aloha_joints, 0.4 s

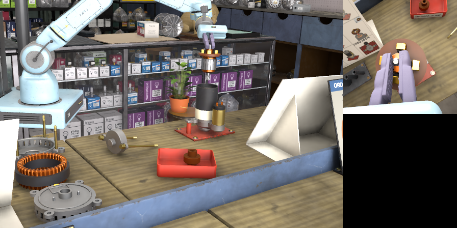R joints -9 43 -6 68 -79 86 -103, 706 -91 329, 15 -80 -58, -98 -19 1, 9. Torso joints 582. Base. Camera 615 -1601 527, -2 96 -29, 100 3 3
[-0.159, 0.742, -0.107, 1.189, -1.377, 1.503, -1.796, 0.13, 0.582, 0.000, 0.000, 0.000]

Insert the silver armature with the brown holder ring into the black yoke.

[-0.142, 0.754, -0.074, 1.206, -1.402, 1.491, -1.757, 0.00, 0.582, 0.000, 0.000, 0.000]
